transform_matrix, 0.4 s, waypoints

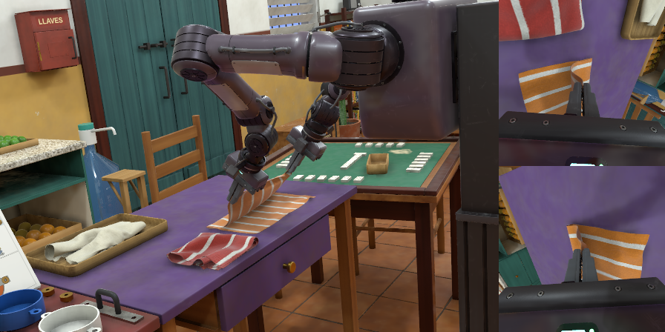R 543 -237 893, 59 9 -80, -81 -1 -59, 2. L 528 74 894, 60 -8 -79, 80 1 60, 2. Base. Camera -427 1213 1341, 60 -77 -24, -80 -59 -11
right matrix: 0.059 -0.805 0.590 0.543 -0.996 -0.007 0.089 -0.237 -0.067 -0.593 -0.802 0.893; gripper: 0.002
left matrix: 0.042 0.798 0.602 0.528 0.997 0.010 -0.082 0.074 -0.071 0.603 -0.794 0.894; gripper: 0.002
base: 0.000 0.000 0.000

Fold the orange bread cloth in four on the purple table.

right matrix: 0.054 -0.754 0.655 0.511 -0.997 -0.005 0.076 -0.238 -0.054 -0.657 -0.752 0.859; gripper: 0.000
left matrix: 0.040 0.750 0.660 0.495 0.997 0.010 -0.072 0.072 -0.061 0.661 -0.748 0.861; gripper: 0.001
